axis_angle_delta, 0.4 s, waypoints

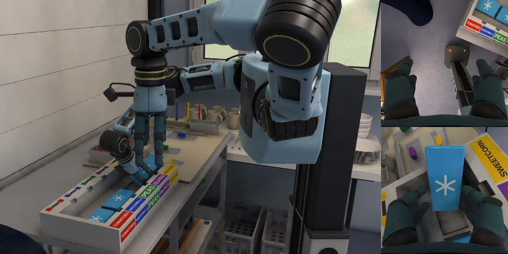R 433 -236 56, -27 -60 -76, -73 64 -24, 62, tips 19 -39 131, 19 39 131, -19 39 131, -19 -39 131. L 347 222 338, 0 0 -100, 0 -100 0, 112, tips 19 66 131, 19 -66 131, -19 -66 131, -19 66 131. Base. Camera 279 931 619, -2 -95 -32, -100 1 1

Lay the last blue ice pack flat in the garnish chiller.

right position: -0.2 -0.2 -0.3; rotation: -0.99 -0.09 -0.08 0.1; gripper: 6.3; thumb: 0.0 0.0 0.0; index: 0.0 0.0 0.0; middle: 0.0 0.0 0.0; ring: 0.0 0.0 0.0
left position: 0.0 -0.1 0.0; rotation: 0.32 -0.94 -0.09 0.1
base: 0.0 0.0 0.0
